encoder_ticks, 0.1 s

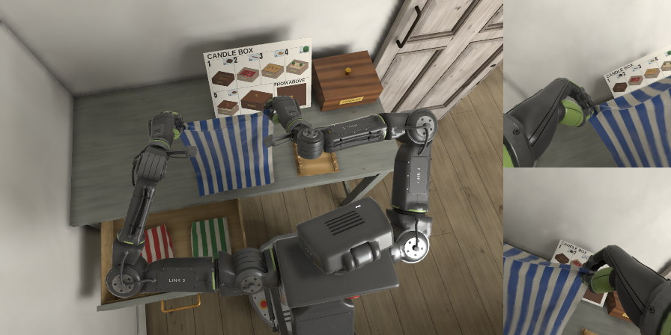R joints 117 15 -85 108 54 -84 102, 485 78 1190, 43 29 -85, 90 -5 43, 0, tips 18 45 122, 24 56 126, 6 50 123, -10 43 56, -22 42 51. L joints 136 83 -104 111 85 -57 37, 491 356 1192, 42 -25 -87, -90 -4 -43, 0, tips 17 -43 122, 23 -57 125, 6 -54 124, -10 -43 56, -22 -41 51. Torso joints 380. Base. Camera -18 210 2052, 36 -5 -93, -18 -98 -2
3380,2221,1086,3280,2664,1091,3210,0,18,45,122,24,56,126,6,50,123,-10,43,56,-22,42,51,3592,2992,867,3312,3020,1402,2472,0,17,-43,122,23,-57,125,6,-54,124,-10,-43,56,-22,-41,51,380,0,0,2048

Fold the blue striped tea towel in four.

3354,2223,1069,3263,2633,1117,3204,0,18,62,114,21,43,120,5,44,120,-10,43,56,-22,42,51,3558,2976,853,3296,2999,1447,2478,0,18,-61,114,21,-46,120,5,-47,120,-10,-43,56,-22,-41,51,380,0,0,2048
